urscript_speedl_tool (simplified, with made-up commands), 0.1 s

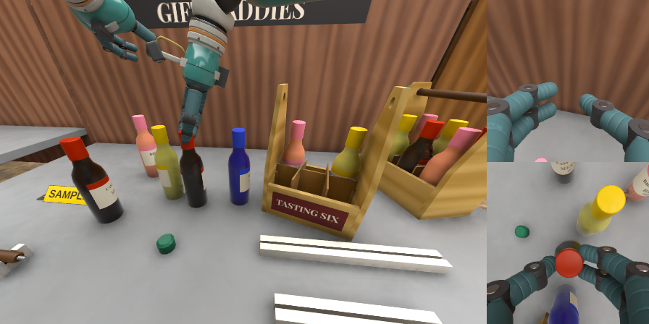R -111 103 310, -34 94 -8, -22 0 98, 18, tips 0 -18 145, 12 18 146, -12 17 146. L -246 -46 467, -7 41 91, 100 0 8, 22, tips 0 20 145, 12 -19 147, -12 -19 146. Base. Head 2 29. Camera 285, 0 48 88, 100 0 0

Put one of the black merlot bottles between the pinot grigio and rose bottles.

right: speedl(in_tool([0.020, -0.024, -0.076, 0.08, -0.02, -0.20]), a=5)
right: rq_move(248)
right: set_thumb([0.000, 0.010, -0.007])
right: set_index([0.000, -0.015, -0.007])
right: set_middle([0.000, -0.015, -0.003])
left: speedl(in_tool([0.000, 0.000, 0.000, 0.00, 0.00, 0.00]), a=5)
left: rq_move(211)
left: set_thumb([0.000, 0.000, 0.000])
left: set_index([0.000, 0.000, 0.000])
left: set_middle([0.000, 0.000, 0.000])
set_base([0.000, 0.000, 0.00])
set_head([0.00, 0.00])
